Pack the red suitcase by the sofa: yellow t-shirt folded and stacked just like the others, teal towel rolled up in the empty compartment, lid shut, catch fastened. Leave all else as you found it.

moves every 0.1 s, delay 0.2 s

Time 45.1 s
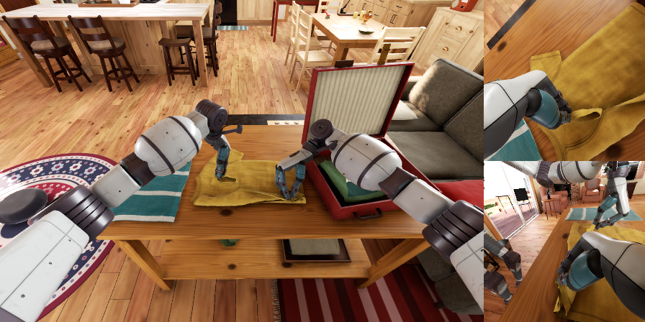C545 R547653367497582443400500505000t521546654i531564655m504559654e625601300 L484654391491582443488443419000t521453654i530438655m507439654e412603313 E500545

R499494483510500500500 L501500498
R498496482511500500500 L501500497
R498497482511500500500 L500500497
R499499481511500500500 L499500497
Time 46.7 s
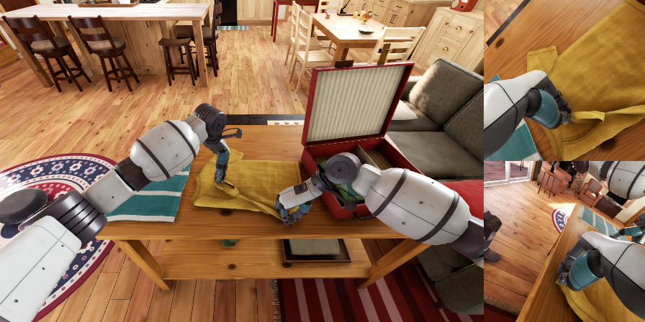C545 R545658344500600497400500501000t521546653i531564655m504559654e650599270 L484655386491582443488443419000t521453654i530438655m507439654e408605310 E500545

hold
hold
hold
Rt505536484
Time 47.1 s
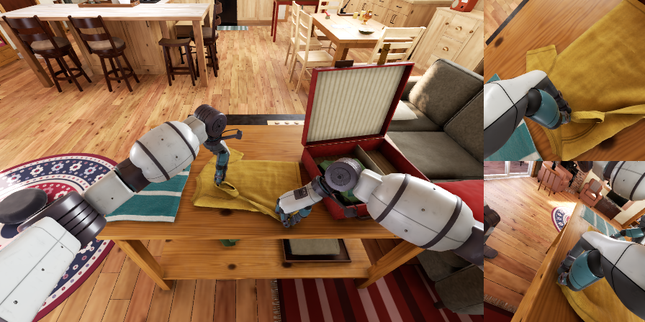C545 R545660344500600500400500501000t521546653i531564655m504559654e651599269 L484655385491582443488443419000t521453654i530438655m507439654e408605310 E500545

Rt503526489i498485492m503496496
Rt501508496i499500497m502508499
Rt501495500i500511500m501514501
Rt501491501i501510500m501515501
Rt501489502i501510501m501513501
Rt500494501i500504500m501507500
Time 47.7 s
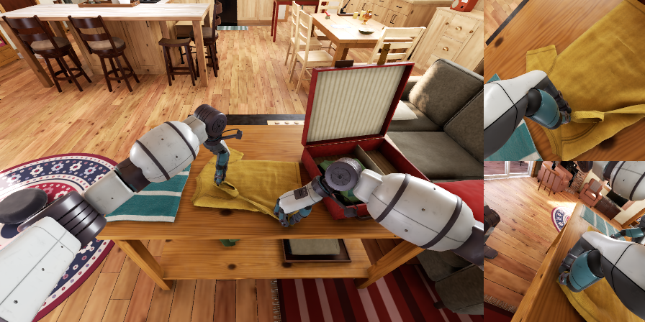C545 R545660344500600500400500501003t521547652i530571654m505570654e651599269 L484655385491582443488443419000t521453654i530438655m507439654e408605310 E500545

Rt500499500m500501500
Ri500499500m500498500
Ri500499500
hold
hold
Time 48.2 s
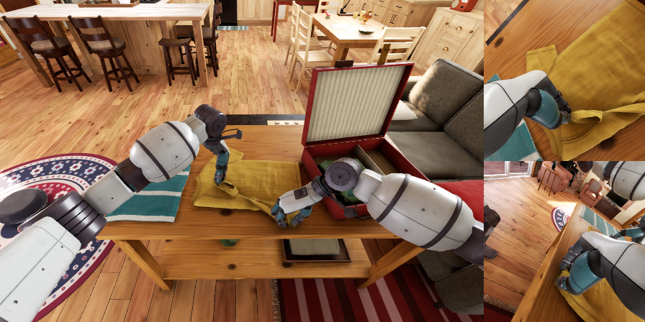C545 R545660344500600500400500501017t522539653i530577655m506577655e651599269 L484655385491582443488443419000t521453654i530438655m507439654e408605310 E500545

Lt504467486i498521490m500507496
Lt502486494i499505497m499495499
L500499501501500500500t501507499i499486501m499482501
Lt501516500i500481501m500484500
L500499501t502520501i500478500m500482501
L500499501501500499500t500513501i500487499m500491501
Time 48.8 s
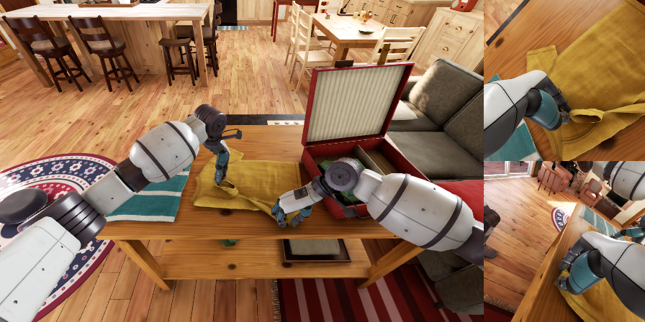C545 R545660344500600500400500501017t522539653i530577655m506577654e651599269 L484655386491582444488443418010t521457652i530427655m506425654e408605310 E500545

Lt500504500i500496499m500495501
L500499501t500499500
Li500502500
L500499502501500500500i500501500
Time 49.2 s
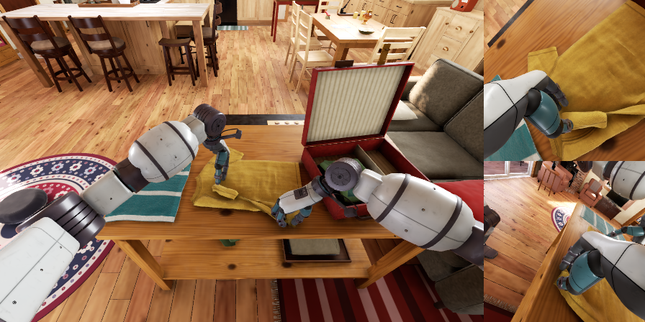C545 R545660344500600500400500501017t522539653i530577655m506577654e651599269 L484654386492583445487444418033t522469653i530415655m506416655e407605310 E500545

hold
hold
L500500501501500500500
L500499501
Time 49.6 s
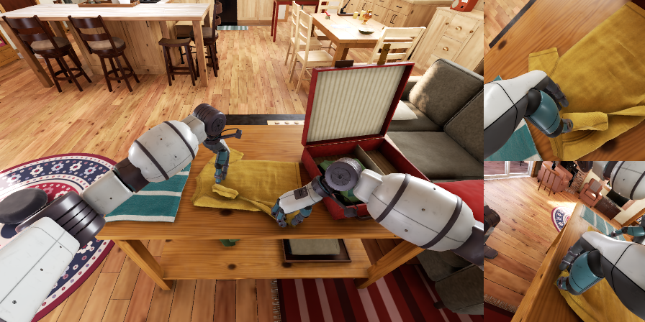C545 R545660344500600500400500501017t522539653i530577655m506577654e651599269 L484654386492583446487445417031t522468653i530416655m506416655e407605310 E500545

hold
hold
hold
L500499499502501500500t500502500i500498500m500498500
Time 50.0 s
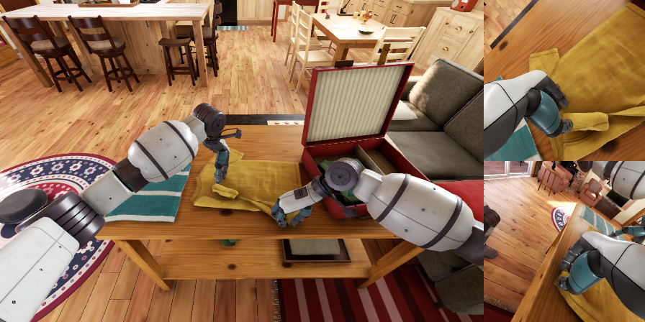C545 R545660344500600500400500501017t522539653i530577655m506577654e651599269 L484654387492584446487446417031t522468653i530416655m506416655e407605310 E500545

L501497498505502499500t500505500i500495500m500495500
L501495496508502498500t500509500i500492500m500492500
L502493495511503497500t500510500i500490500m500490500
L501493493513504497500
L502493492514504497500
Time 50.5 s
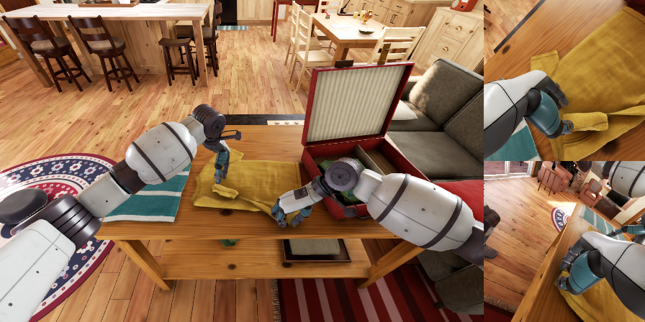C545 R545660344500600500400500501017t522539653i530577655m506577654e651599269 L484653386492588453485452413044t522474653i530410655m506410655e403606307 E500545

L502494491514504497500
L503494491514504496500
L503496490514504496500
L502497490514504497500
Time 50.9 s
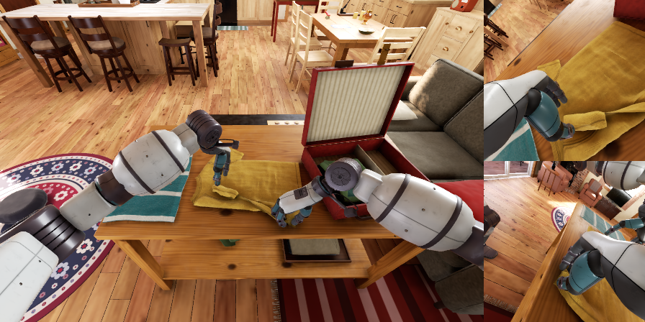C545 R545660344500600500400500501017t522539653i530577655m506577654e651599269 L485650384494596472478471407055t521479653i530404655m506404655e395608300 E500545

L502498489514505497500
L501500489514505496500e479505477
L501500487514505495500e478505474
L501501485514505494500e479506472
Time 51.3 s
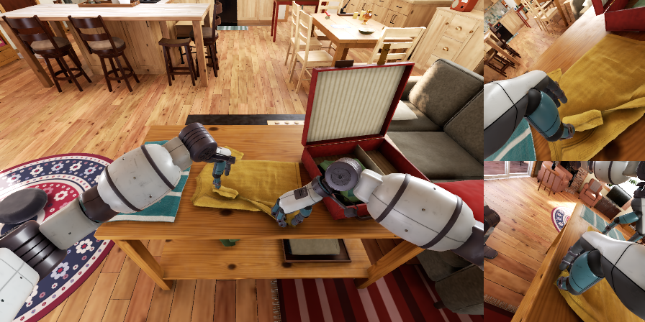C545 R545660344500600500400500501017t522539653i530577655m506577654e651599269 L486649381497599489472488405055t522479653i530404655m506404655e389611293 E500545

L501501484513505494500
L502502484513505495500
L502502487514505495500
R500500500 L502504489514506495500
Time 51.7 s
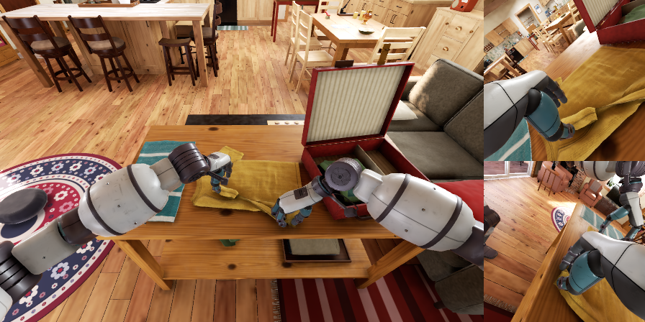C545 R545660344500600500400500501017t522539653i530577655m506577654e651599269 L487649376505599510465511407055t522479653i530404655m506404655e379614280 E500545

L502506494511506495500
L502508498509505496500
L502508501506503497500
L502508501503502498500
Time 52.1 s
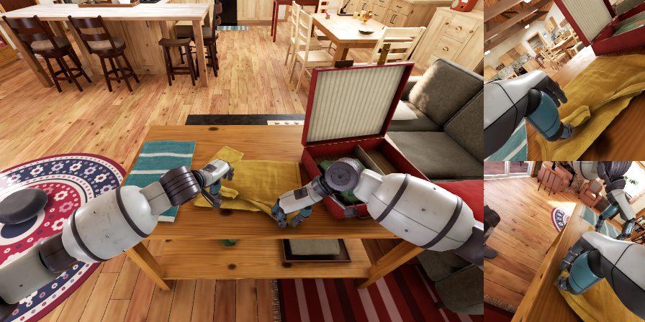C545 R545660344500600500400500501017t522539653i530577655m506577654e651599269 L489650373512596526459529413055t522479653i530404655m506404655e375616270 E500545

hold
hold
hold
L501501502
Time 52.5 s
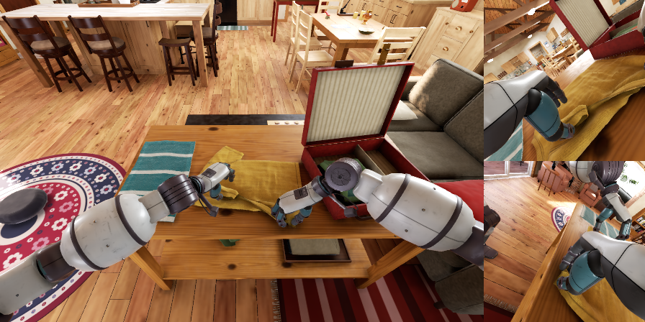C545 R545660344500600500400500501017t522539653i530577655m506577654e651599269 L489653373515594530458534416055t522479653i530404655m506404655e375617268 E500545

L502501504
L504502507
L505502509
L505502511501500500500
L505501512
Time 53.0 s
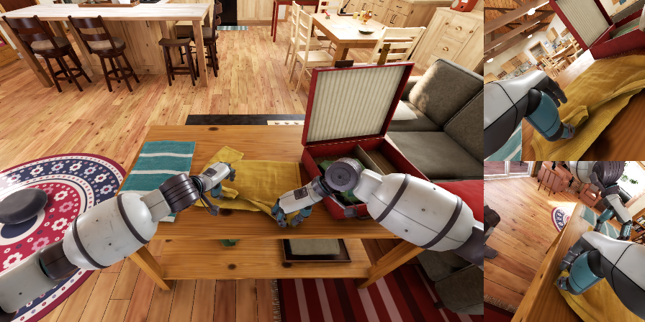C545 R545660344500600500400500501017t522539653i530577655m506577654e651599269 L490653375515594530458534416055t522479653i530404655m506404655e377618270 E500545

L506501512
L506500512
L506500512e506498511
L506500513
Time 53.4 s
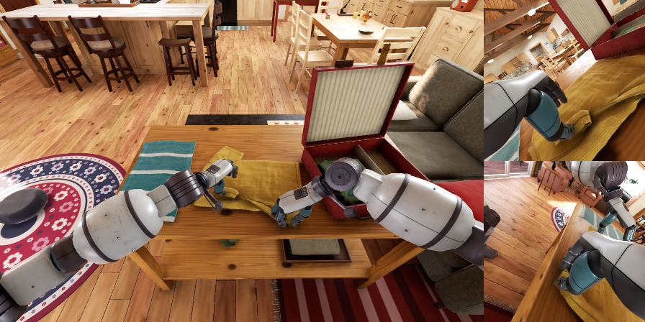C545 R545660344500600500400500501017t522539653i530577655m506577654e651599269 L492654379515594531458534416055t522479653i530404655m506404655e379619272 E500545

L505500512
L505501509
L503500507
L502500504
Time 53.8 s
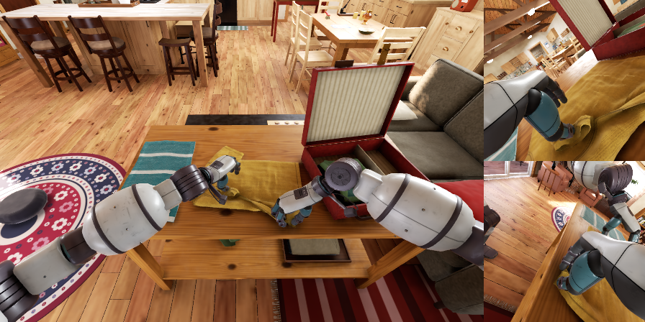C545 R545660344500600500400500501017t522539653i530577655m506577654e651599269 L495654385515594531458534416055t522479653i530404655m506404655e383619277 E500545

L500499502
hold
hold
hold
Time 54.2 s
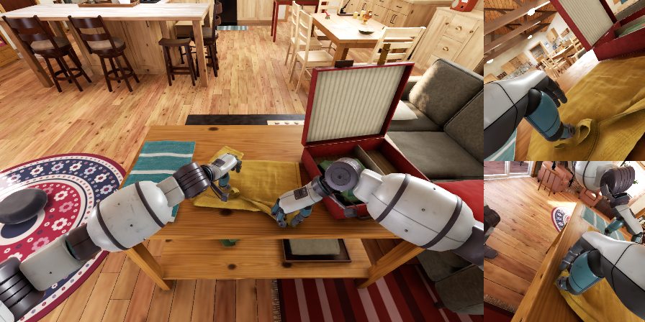C545 R545660344500600500400500501017t522539653i530577655m506577654e651599269 L496654386515594531458534416055t522479653i530404655m506404655e383619278 E500545

hold
L501500502
L502501505
L503501508
L504501509
L505501511
L505501512
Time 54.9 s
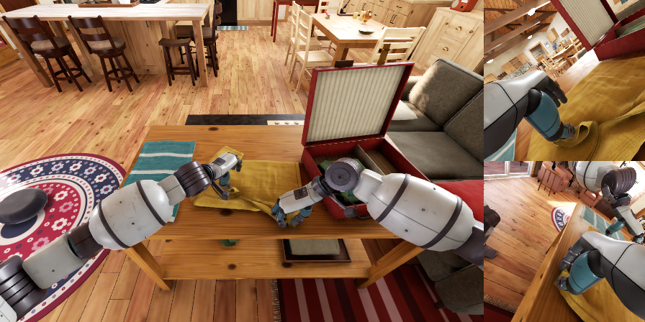C545 R545660344500600500400500501017t522539653i530577655m506577654e651599269 L496654388515594531458534416055t522479653i530404655m506404655e385619279 E500545

L504500513
L505499513
L505500513
L505501513
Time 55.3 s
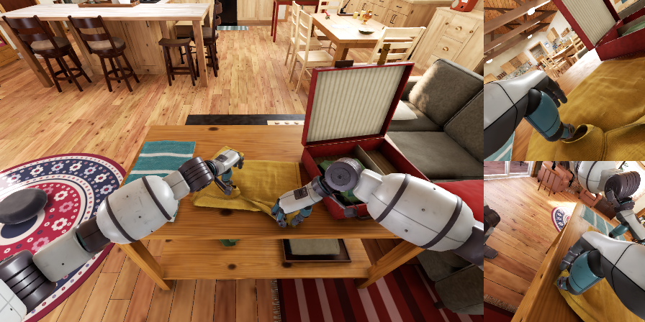C545 R545660344500600500400500501017t522539653i530577655m506577654e651599269 L498654392515594531458534416055t522479653i530404655m506404655e387619282 E500545

L504500512
L503499510
L502500507
L501500505
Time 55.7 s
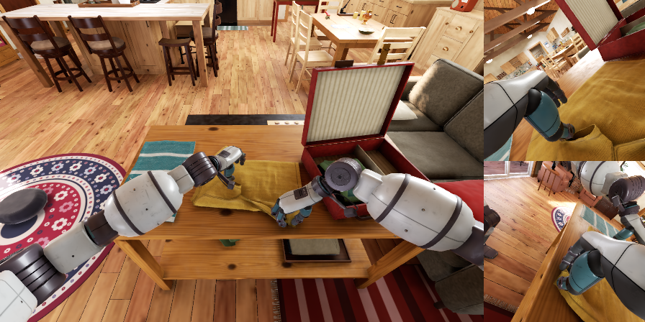C545 R545660344500600500400500501017t522539653i530577655m506577654e651599269 L500654398515594531458534416055t522479653i530404655m506404655e391619286 E500545

hold
hold
hold
R500497500500501500500t500498500i500502500m500501500 L499496503499500500500t500497500i500502500m500502500
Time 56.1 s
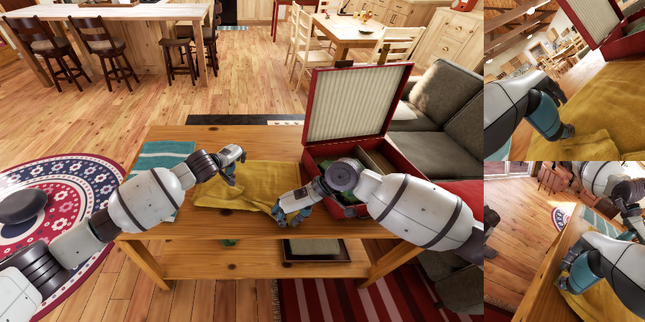C545 R545660344500600500400500501017t522539653i530577655m506577654e651599269 L500654400515594531458534416055t522479653i530404655m506404655e392618287 E500545

R500494500500503500500t500495500i500505500m500505500 L497492508498500500500t500495500i500505500m500505500
R501490500500505500500t500492500i500508500m500508500 L495485514497500501500t500492499i500505499m500503499
R502488500500507500500t500490500i500510500m500511500 L494483517496500502500t500499500i500501500m500501500e499480520
R502487501500509500500t500491500i500508500 L493481521495500503500t500499500i500502500m500501500
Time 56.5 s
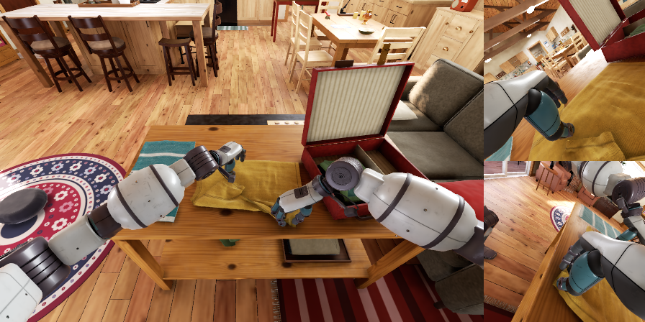C545 R545658344500600500400500505025t522535653i530581655m506581654e652598268 L499651402515595529458532415046t522475653i530408655m506408655e392616290 E500545

R502488501500512501500 L491483523495500503500t500492499i500506500m500504500
R502491501500515501500 L492487523495500502500t500501500i500501500m500501500
R503494501500517500500t500499500 L492491521496500502500t500502500
R502496502500518500500 L494493519497500501500m500499500
